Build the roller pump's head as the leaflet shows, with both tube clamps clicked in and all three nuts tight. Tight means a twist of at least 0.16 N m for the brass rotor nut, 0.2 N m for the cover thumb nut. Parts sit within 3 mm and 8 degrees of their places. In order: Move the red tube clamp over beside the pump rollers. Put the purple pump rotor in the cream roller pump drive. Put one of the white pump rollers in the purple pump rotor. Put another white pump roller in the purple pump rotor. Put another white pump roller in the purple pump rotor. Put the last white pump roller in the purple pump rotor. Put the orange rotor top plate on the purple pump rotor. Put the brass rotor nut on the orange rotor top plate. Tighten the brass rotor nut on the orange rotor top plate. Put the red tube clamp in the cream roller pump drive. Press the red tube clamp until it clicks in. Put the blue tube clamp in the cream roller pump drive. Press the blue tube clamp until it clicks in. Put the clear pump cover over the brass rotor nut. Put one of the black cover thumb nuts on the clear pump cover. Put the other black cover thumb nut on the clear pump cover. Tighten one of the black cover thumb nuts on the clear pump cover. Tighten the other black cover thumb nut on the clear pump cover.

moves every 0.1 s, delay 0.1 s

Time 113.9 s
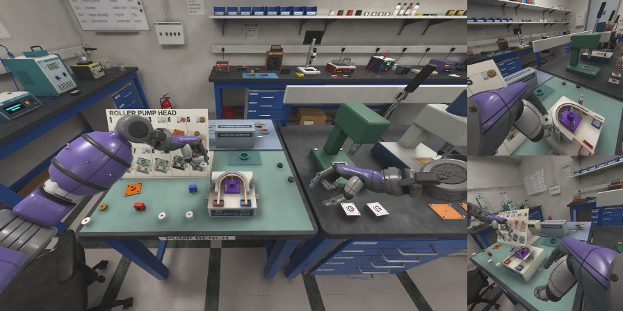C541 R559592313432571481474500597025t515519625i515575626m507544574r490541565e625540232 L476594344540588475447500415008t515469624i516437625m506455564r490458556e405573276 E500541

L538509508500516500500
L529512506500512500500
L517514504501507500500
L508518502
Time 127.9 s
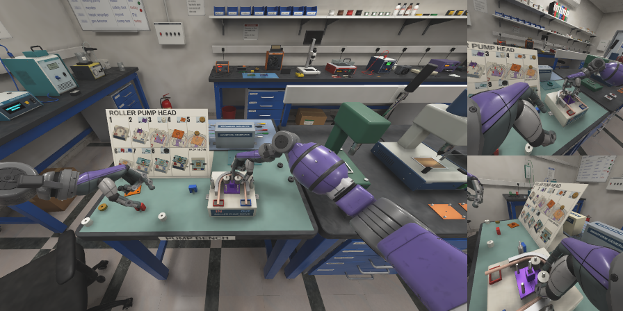C541 R504614346467589467431501572018t516523624i516568626m507544565r489542558e576579283 L438592312568571483476500403025t515481624i515425625m506456574r490460566e374546228 E500541

R513463492499502502500m500500506r501499505 L496522501500484503500t500496500i500504500m500500499r500500499
R525465486498505503500m499500506r501498506e531491488 L496525501499482504500t500502500i500498500m500500501r500500501
R534477480497508505500m499500505e540496476 L496525502499482504500
R540489476497511506500r500499503 L497523502500483504500
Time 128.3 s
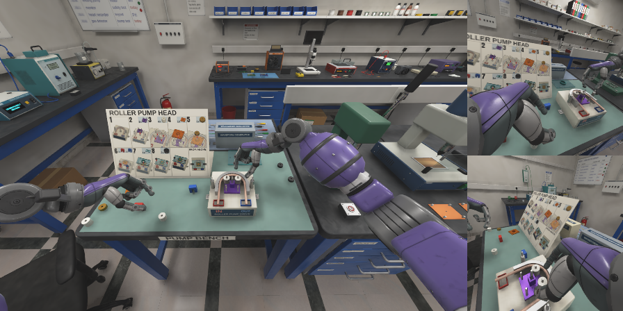C541 R511599342463587468435500576025t515519624i515574625m506544571r490541564e588575279 L436601313567574498500498400020t515478624i515429625m506456574r490460566e374546224 E500541

R541494475497511506500m500500502 L497522501500483504500e505520491
R542494475496510506500 L496522501500483504500e513546480
R543494473496510506500 L495524503500481504500e522563474
R545495472496511506500 L496525503500481504500
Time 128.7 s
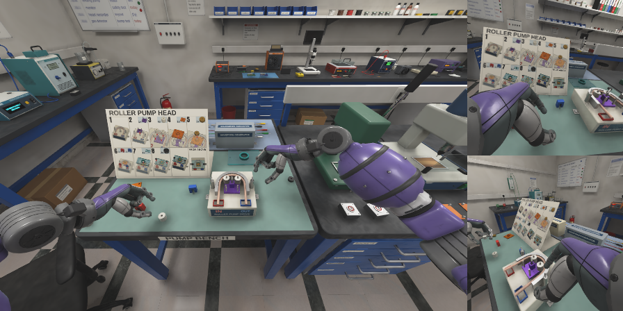C541 R525596333452583471446498584026t515518624i515575625m506544574r490540566e600575266 L435610314563577512520498402022t515479624i515428625m506456574r490460566e376554220 E500541

R546495472496511507500 L497525503500481504500
R547495472496511507500 L497524502499483504500
R544495473496511506500 L498521501499488503500
R541495475496510506500 L498518501500494502500
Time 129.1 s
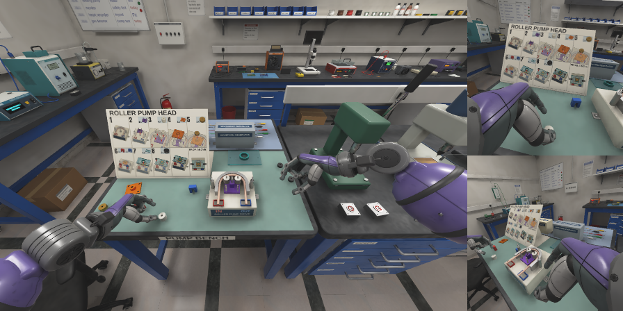C541 R546593320439576477463498593026t515518624i515575625m506544574r490540566e618563240 L433621316553580528547499412022t515479624i515428625m506456574r490460566e391581211 E500541

R534496480497508505500 L499512501
R525498485498506503500 L500505500500499500500
R513500491 L500501500
R505501496499501501500
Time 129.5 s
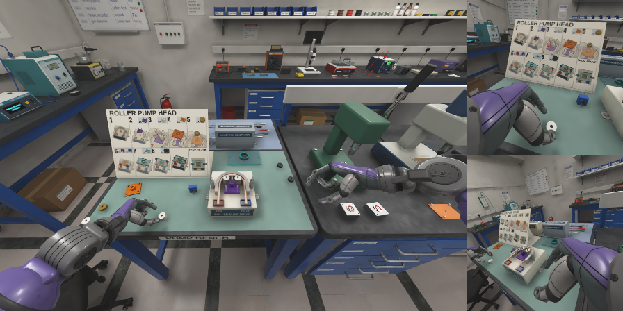C541 R559591313432571482474500596026t515518624i515575625m506544574r490540566e624548230 L433625316551581530551500414022t515479624i515428625m506456574r490460566e393584210 E500541

hold
hold
L504507503
L508514505t500498500i500501500
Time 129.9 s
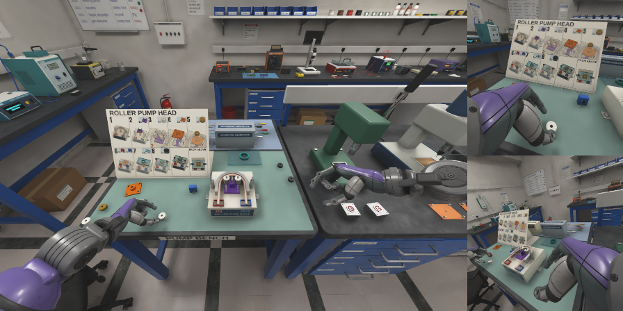C541 R559591313432571482474500597026t515518624i515575625m506544574r490540566e624548229 L433625316551581530551500414022t515479624i515428625m506456574r490460566e393584210 E500541

L508516504t500496500i500503500
L504514502t500496500
L502509501t499496500i499503500
Lt499497500i499503500
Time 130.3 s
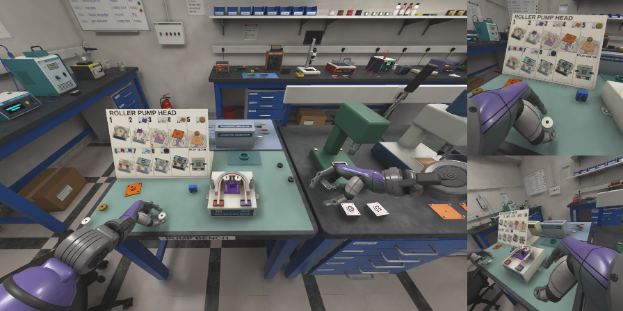C541 R559591313432571482474500597026t515518624i515575625m506544574r490540566e624549229 L435631318551581530551500414018t516476624i516430625m506456574r490460566e397588211 E500541

Lt500497500i500503500
Lt500497500i500504500
Lt500497500i500504500
Lt500497500
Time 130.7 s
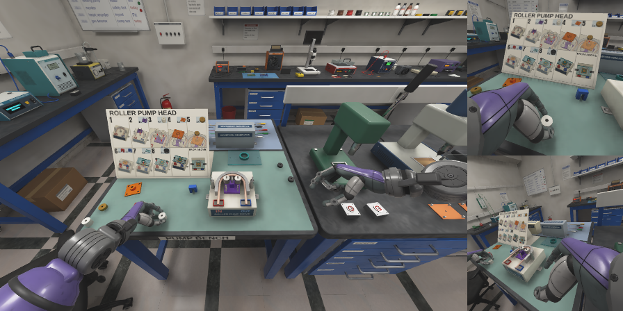C541 R559591313432571482474500597026t515518624i515575625m506544574r490540566e624549229 L436632318551581530551500414012t515472624i515433625m506456574r490460566e398589211 E500541

Lt500497500i500504500
Lt500497500i500504500
Lt500499500i500501500
L500498500t501495499i501504499m500500499r500500499
L501489500t501491497i502508497m500500497r500500497
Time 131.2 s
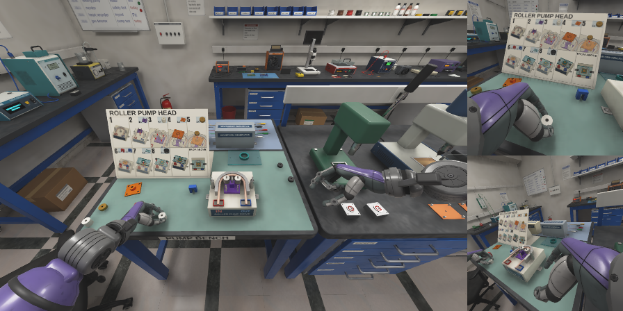C541 R559591313432571482474500597026t515518624i515575625m506544574r490540566e624549229 L436632318551581530551500414010t515471624i515436626m506456574r490460566e398589211 E500541

L505479502t501489497i502510497
L519474506i501511497m500500497r500500497
L533473511500501500500m500500497r500500497e509513522
Re501496502 L542474514t501490497m500500497e516519530
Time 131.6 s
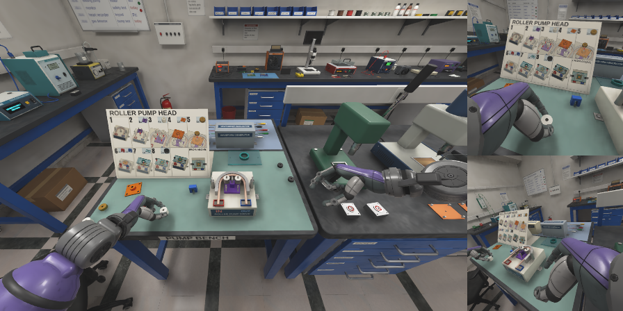C541 R559591313432571482474500597026t515518624i515575625m506544574r490540566e624549229 L441624320551581530551500414008t515469624i516437625m507456571r490460563e397589214 E500541

L544475514t501489497m500500497r500500497e521522534
L544476513500501500500e525521536
L545475514m500500497r500499497
L545474515
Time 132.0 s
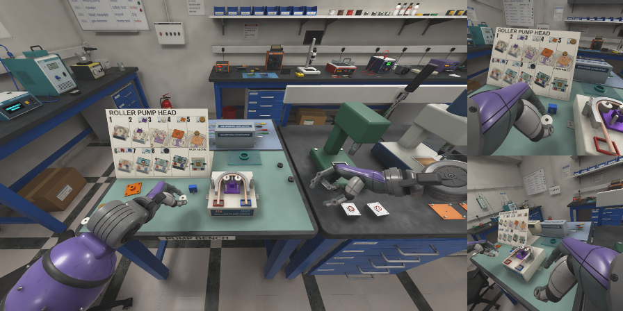C541 R559591312432571482474500597026t515518624i515575625m506544574r490540566e625547229 L461612326551581529549500413008t515469624i515437625m507456567r490459559e409599231 E500541

L545476514500501500500
L546475514m500500497r500499498
L543477514
L541478513
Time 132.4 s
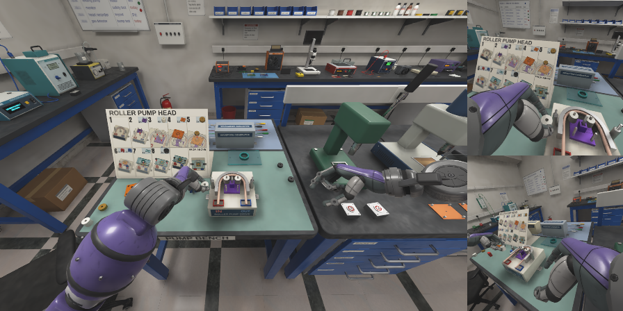C541 R559591312432571482474500597026t515518624i515575625m506544574r490540566e624547229 L478603331551581529549500413008t515469624i515437625m507456564r490458557e421603244 E500541

L537482511500501499500m500499499r500499499e530498532
L527496508
L515510505
L507518502
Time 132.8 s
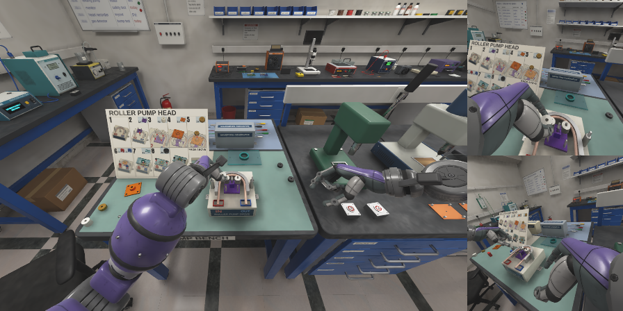C541 R559591312432571482474500597026t515518624i515575625m506544574r490540566e624547229 L491598335552581528548500412008t515469624i515437625m507455563r490457556e433604256 E500541

L501519500
L500513500
hold
L500500500
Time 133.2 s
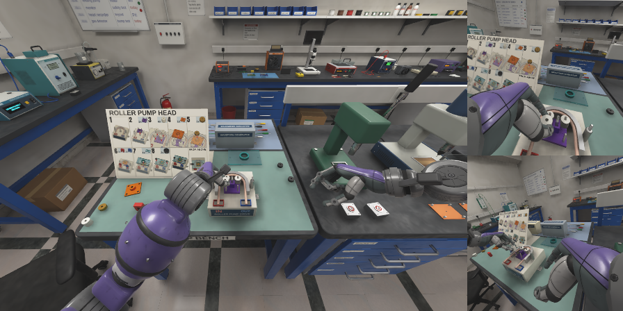C541 R559591312432571482474500597026t515518624i515575625m506544574r490540566e624547229 L492604335552581528548500412008t515469624i515437625m507455563r490457556e434605253 E500541

hold
L500500499500500501500
L500501499
L501502499500500501500
L501504499500500501500
L501506499
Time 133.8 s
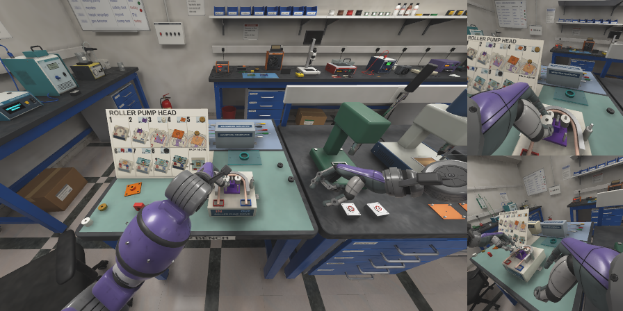C541 R559591312432571482474500597026t515518624i515575625m506544574r490540566e624547229 L492605335551581528548500412008t515469624i515437625m507455563r490457556e434605253 E500541

L500506500
L500506500
L500505500
L500505500
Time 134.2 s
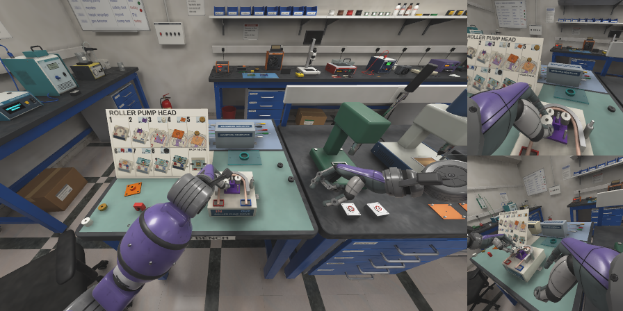C541 R559591312432571482474500597026t515518624i515575625m506544574r490540566e624547229 L492607335551581528548501412008t515469624i515437625m507455563r490457556e434606252 E500541

L499506501
L500506500
L500506500
L500505500
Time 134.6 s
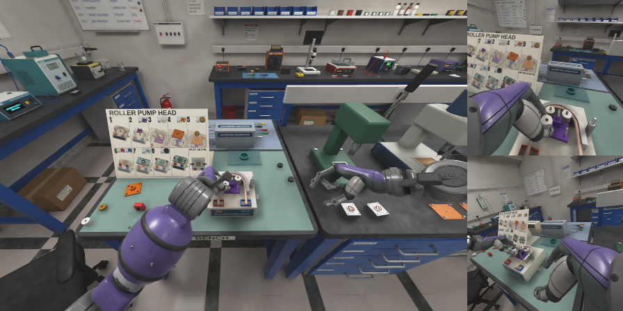C541 R559591312432571482474500597026t515518624i515575625m506544574r490540566e624547229 L492610335551581528548501412008t515469624i515437625m507455563r490457556e433606250 E500541

L500505500
L500506500
L500506500
L500505500
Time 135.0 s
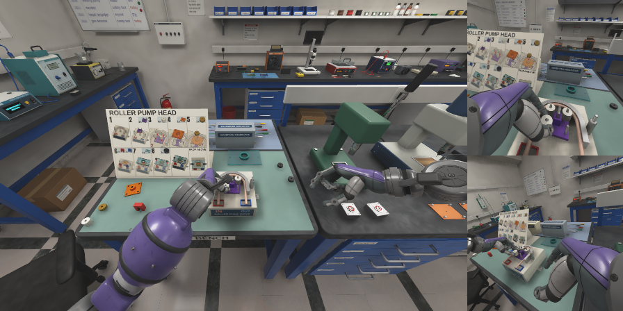C541 R559591312432571482474500597026t515518624i515575625m506544574r490540566e624547229 L492612335551581528548501412008t515469624i515437625m507455563r490457556e433606249 E500541

L500505500
L500505500e496499499
L500503500
hold
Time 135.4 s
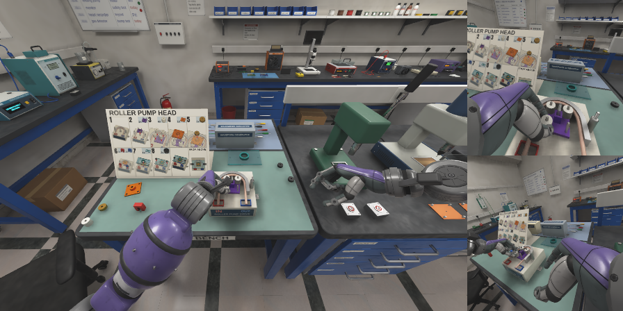C541 R559591312432571482474500597026t515518624i515575625m506544574r490540566e624547229 L492614335551581528548501412008t515469624i515437625m507455563r490457556e433606248 E500541

hold
Lt500495499i501505499
L500501500t499500500i500501500
Lt500501500i500499500
Lt500502500i500498500
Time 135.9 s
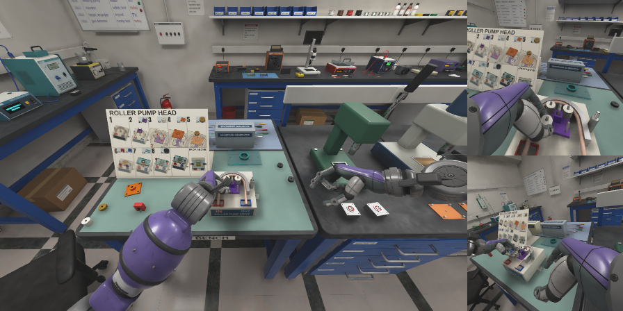C541 R559591312432571482474500597026t515518624i515575625m506544574r490540566e624547229 L492614335551581528548501412010t515470624i515436625m507455563r490457556e432606249 E500541

Lt500502500i500498500
Lt500503500i500497500
Lm500500501r500500501
Lt500502500i500498500m500501505r500502505
Lt500502500m500500506r500503506
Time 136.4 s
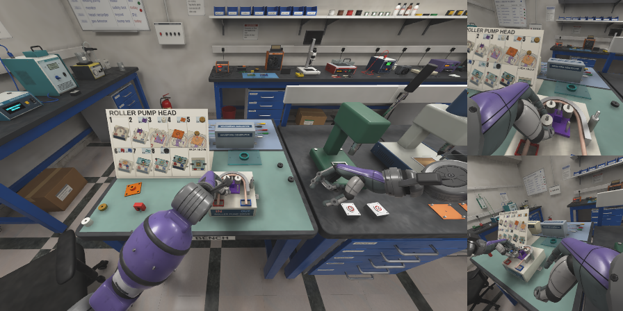C541 R559591312432571482474500597026t515518624i515575625m506544574r490540566e624547229 L492615335551581528548501412015t515473624i515433625m507455563r490457556e432606248 E500541

Li500499500m500500506r500502507
L500493500m500500503r500501505
L500482500m499500502r500500504
L493471499500500501500t500504500i500496500m499500502
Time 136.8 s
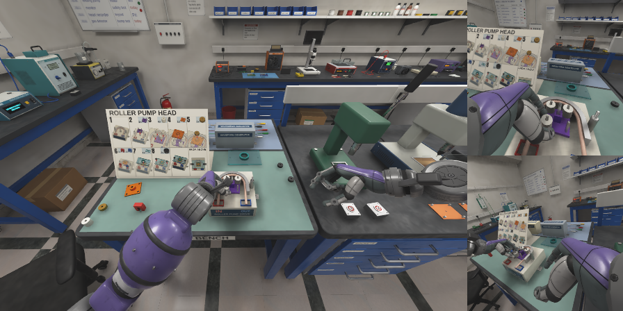C541 R559591312432571482474500597026t515518624i515575625m506544574r490540566e624547229 L492614335551581528548501412017t515475624i515431625m507456569r490460564e432606249 E500541

L480466497499501504500
L466472494497502506500t500504500m500500502
L454485492496503508500m500500502e465487503
R499500500 L449497491496503509500e458485494
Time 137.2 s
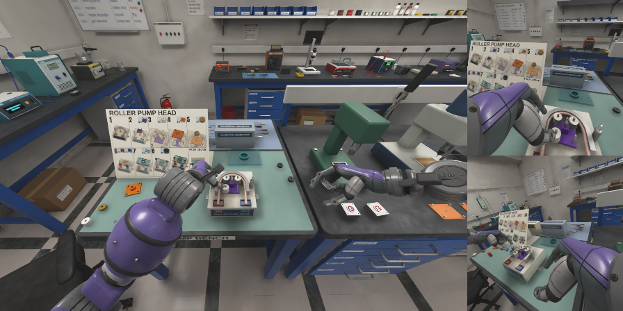C541 R559591312432571482474500597026t515518624i515575625m506544574r490540566e624547229 L484601334547584527547502412022t515478624i515428625m506456571r490460566e429603254 E500541

L446500491496503510500m500500502
L447501491496503510500
L447502491496503510500
L447503491496503509500m500500501
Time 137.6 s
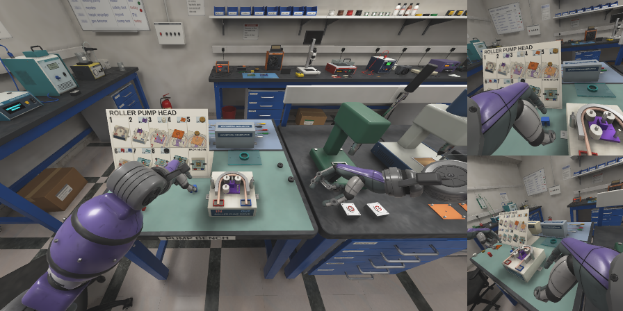C541 R559591312432571482474500597026t515518624i515575625m506544574r490540566e624547229 L459601329535592519542503409023t515479624i515427625m506456574r490460566e407595247 E500541

L447504491496503509500
L447506491496502510500
L448508492496502510500
L447510492496503510500
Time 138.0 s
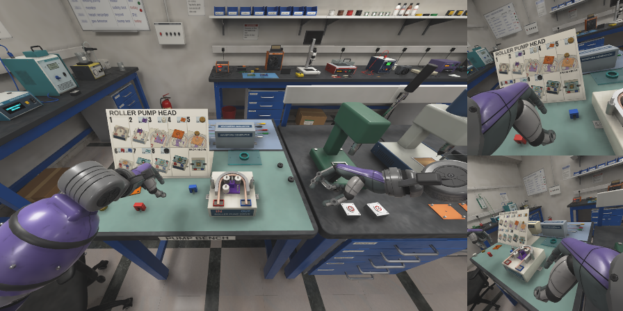C541 R559591312432571482474500597026t515518624i515575625m506544574r490540566e624547229 L440603326524596513539503408023t515479624i515427625m506456574r490460566e397588240 E500541

L448511491495503510500e474472475
L449512491496502510500e478473477
L450514491496502509500
L449516491496503509500
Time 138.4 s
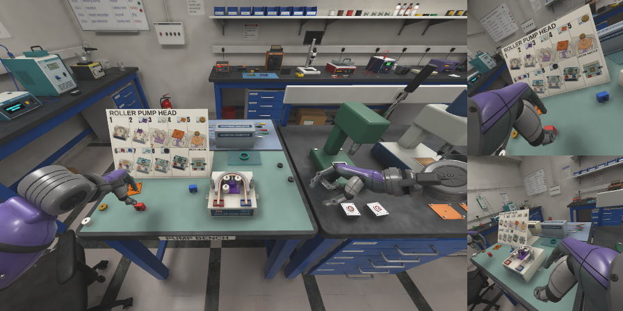C541 R559591313432571482474500597026t515518624i515575625m506544574r490540566e624547229 L418607322511599507534503406023t515479624i515427625m506456574r490460566e386577230 E500541

L450516492496503510500
L450518492496503510500
L450518491496502510500
L451518491496502510500
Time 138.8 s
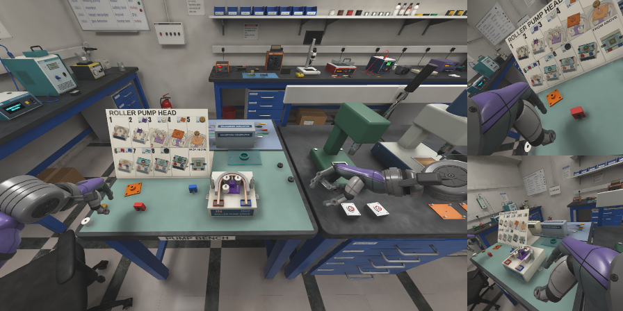C541 R559591312432571482474500597026t515518624i515575625m506544574r490540566e624547229 L396614318498600501530502405023t515479624i515427625m506456574r490460566e382570222 E500541

L454516492497502509500
L462517493497502507500
L476517495498501505500
L488514498
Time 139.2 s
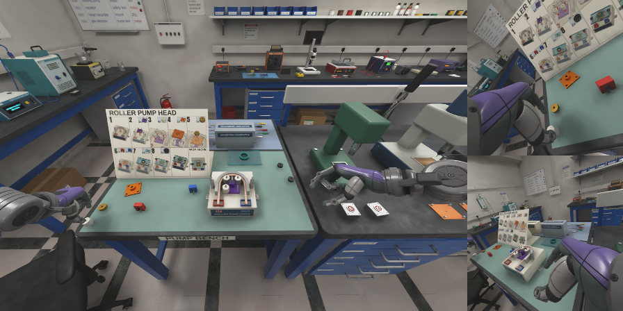C541 R559591312432571482474500597026t515518624i515575625m506544574r490540566e624547229 L377621315486599496527500404023t515479624i515427625m506456574r490460566e380566219 E500541

L497507500
L500502500
hold
hold
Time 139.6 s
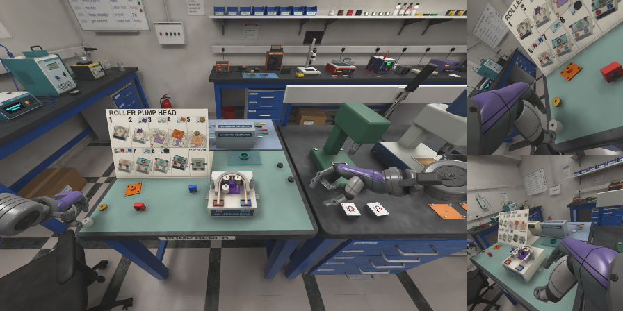C541 R559591312432571482474500597026t515518624i515575625m506544574r490540566e624547229 L373625314483599496527500404023t515479624i515427625m506456574r490460566e381567219 E500541

L499507500
L497515499t500498500i500503500
L497517499t500495500i500505500
L498513500i500505500
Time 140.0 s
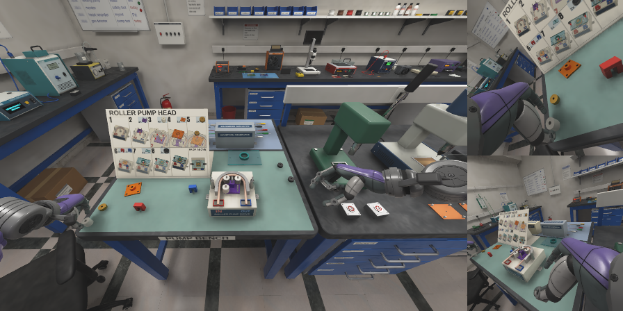C541 R559591312432571482474500597026t515518624i515575625m506544574r490540566e624547229 L373629314484599496527500404022t515479624i515428626m506456574r490460566e381568219 E500541

L500508500t500496500i500505500
Lt500497500i500505500
Lt500497500i500505500
L500500500t500496500i500506500
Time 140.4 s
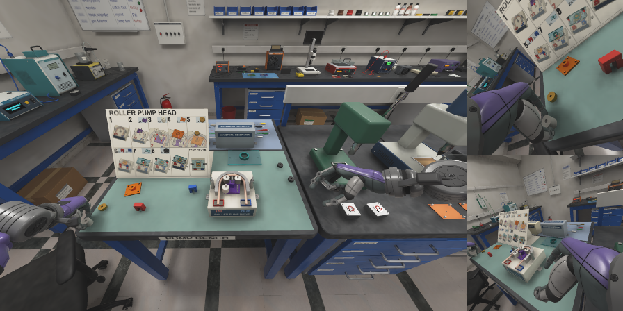C541 R559591312432571482474500597026t515518624i515575625m506544574r490540566e624547229 L372632314483599496527500404014t515474624i516434626m506456574r490460566e382570219 E500541

Lt500496500i500506500
Lt500499500i500503499
Lt501494499i501506498m500500498r500500499
Lt501490497i501510496m500500497r500500497
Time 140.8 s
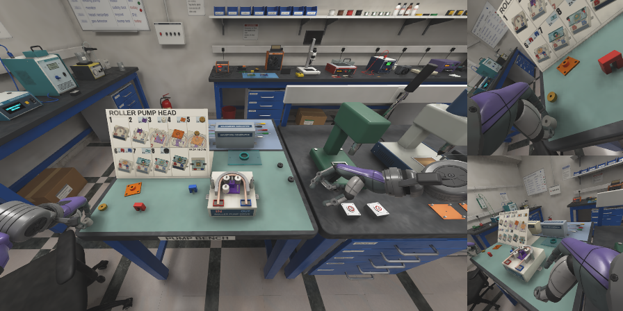C541 R559591312432571482474500597026t515518624i515575625m506544574r490540566e624547229 L372632314483599496527500404012t515473625i515437626m506456575r490460566e382570219 E500541

Lt501488497
L500498500t501487497i501511497m500500497r500500497
L503488500500501500500m500500497r500500497
L509478501500502500500i502511497m500500497
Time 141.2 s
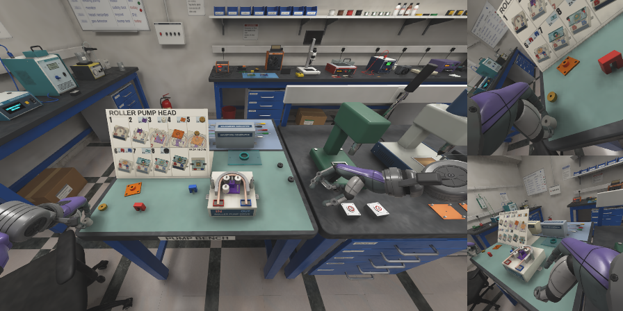C541 R559591312432571482474500597026t515518624i515575625m506544574r490540566e624547229 L373631314484599496527500404010t514472624i515438625m506456571r490460562e382570219 E500541

L526478504500506500500m500500497r500500497
L542484507500510500500
L552487509500513500500m500500497r500499497e497496512
L554488509500513500500
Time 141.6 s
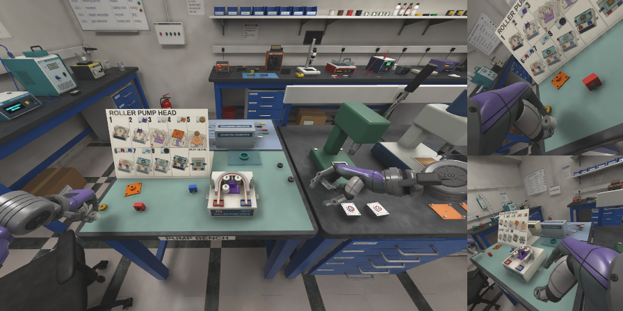C541 R559591312432571482474500597026t515518624i515575625m506544574r490540566e624547229 L385623316483599498516500401010t514471624i516438626m506456568r490460559e381568219 E500541

L554488509499513500500t502488497m500500497r500499498
L555488509500513500500
L554488509500513500500m500500497r500499499
L554489509500513499500
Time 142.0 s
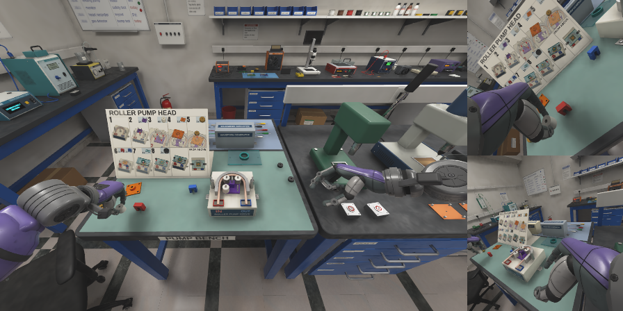C541 R559591312432571482474500597026t515518624i515575625m506544574r490540566e624547229 L408618320482598501498500400010t514471624i516438626m506456565r490459557e381568227 E500541

L555488509500514499500
L555488509500513499500
L554488509500513499500
L555488509500513500500
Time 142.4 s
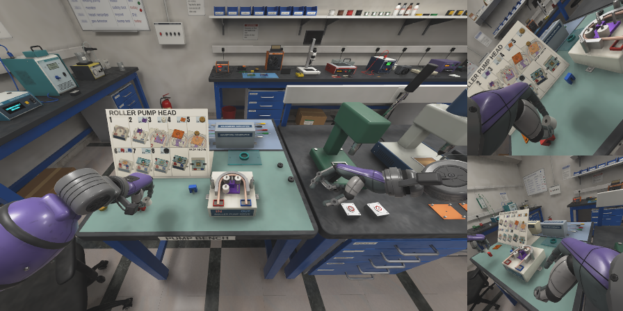C541 R559591312432571482474500597026t515518624i515575625m506544574r490540566e625547229 L431613323483598504479500402010t514471624i516438626m506456563r490458556e386576238 E500541

L554489509500513500500
L554488509500513500500t503488497m500499500r500499499
L554488508500513499500
L555488509500513499500
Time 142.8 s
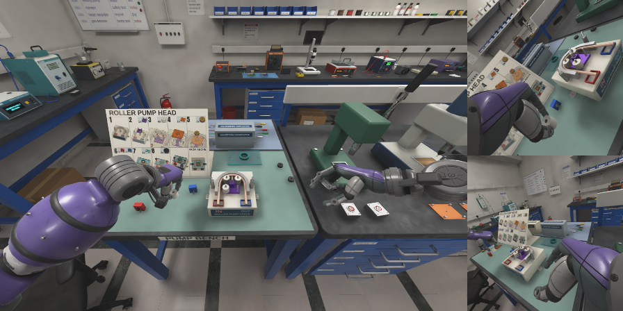C541 R559591312432571482474500597026t515518624i515575625m506544574r490540566e625547229 L453608327483598507461500408010t515471624i516438626m506455563r490457556e397584252 E500541

L555488509500513500500
L554488509500513500500
L554488509500513499500
L554488509500513499500
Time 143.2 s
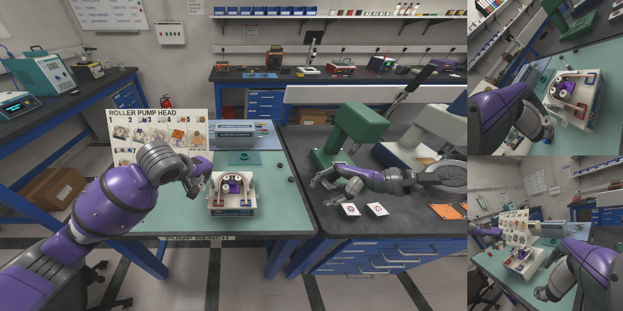C541 R559591312432571482474500597026t515518624i515575625m506544574r490540566e624547229 L476603331485598510444500417010t515471624i516438626m506455563r490457555e412588267 E500541

L553488508500513500500
L551490508500513500500
L540496507500510499500
L528503505500507499500
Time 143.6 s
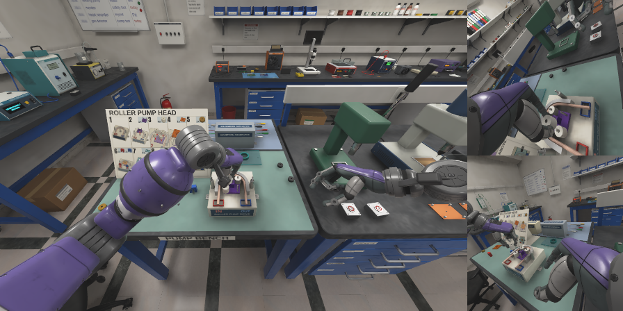C541 R559591312432571482474500597026t515518624i515575625m506544574r490540566e624547229 L498599334487598512430500429010t515471624i516438626m506455563r490457555e428586279 E500541

L515512502
L505517500
L500513500
L499506500
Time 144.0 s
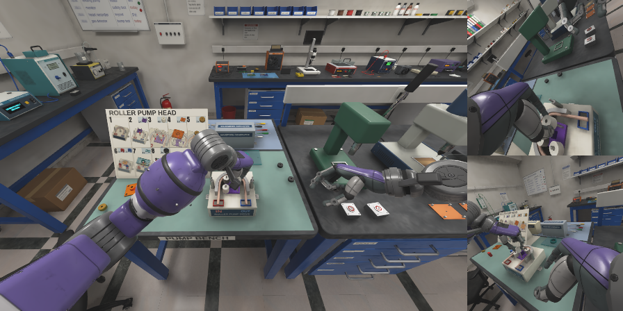C541 R559591312432571482474500597026t515518624i515575625m506544574r490540566e624547229 L504604335488599512427500432010t515471624i516438626m506455563r490457555e433587280 E500541

hold
hold
hold
L500502500500500501500
L501504500
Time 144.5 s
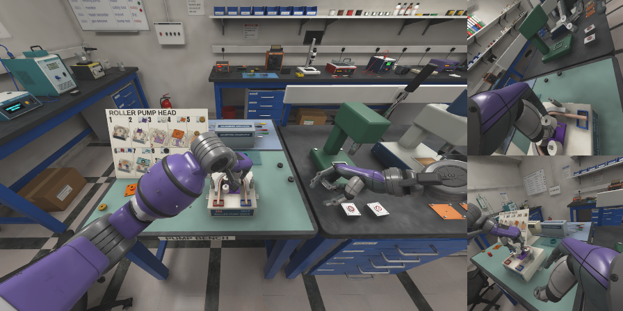C541 R559591312432571482474500597026t515518624i515575625m506544574r490540566e624547229 L504604335488599513427500432010t515471624i516438626m506455563r490457555e432588280 E500541

L501505500
L500506500
L499506500
L500506500
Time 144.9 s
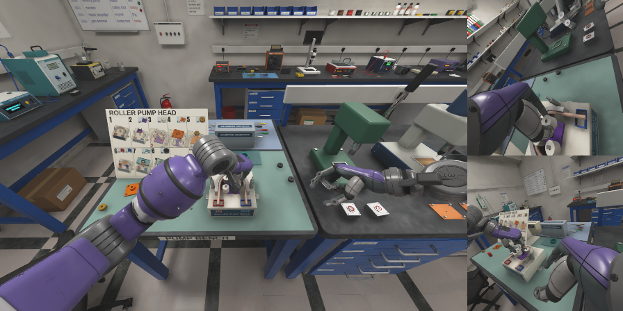C541 R559591312432571482474500597026t515518624i515575625m506544574r490540566e624547229 L504607335487598513427499432010t515471624i516438626m506455563r490457555e433588279 E500541

L500506500
L500506500
L500506500
L500506500
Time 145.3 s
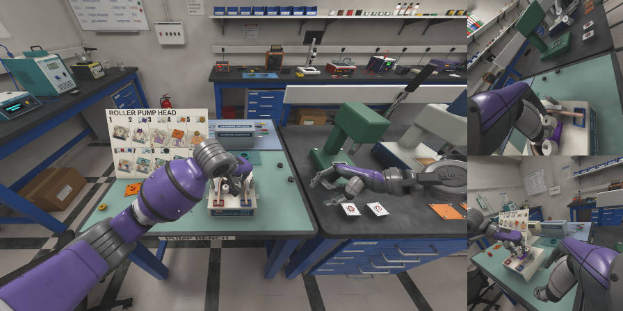C541 R559591312432571482474500597026t515518624i515575625m506544574r490540566e624547229 L504609335488598513427500432010t515471624i516438626m506455563r490457555e432589278 E500541

L500506500
L500506500
L500506500
L500505500
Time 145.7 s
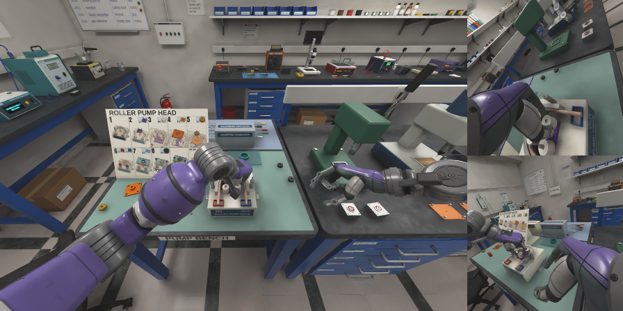C541 R559591312432571482474500597026t515518624i515575625m506544574r490540566e624547229 L504612335488598513427499432010t515471624i516438626m506455563r490457555e432590277 E500541

L500505500
L500505500
L500504500
hold
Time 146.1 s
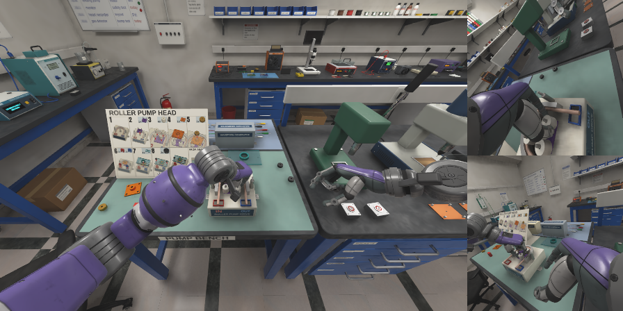C541 R559591312432571482474500597026t515518624i515575625m506544574r490540566e624547229 L504614335487598513427499432010t515471624i516438625m506455563r490457555e432591276 E500541

hold
Lt501494499i500505499
Lt500501500i500501500
Li500499500
Lt500502500i500499500
Lt500502500i500498500
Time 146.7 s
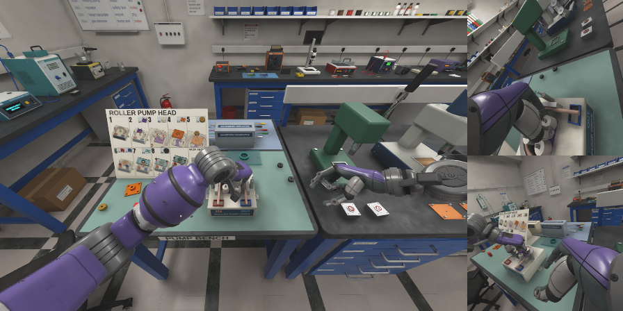C541 R559591312432571482474500597026t515518624i515575625m506544574r490540566e624547229 L504614335487598513427499432013t515473625i516437626m506455563r490457555e432591276 E500541

Lt500503500i500497500
Lt500503500i500496500
Lt500501500i500496500m500502503r500502504
Lm500501506r500503506
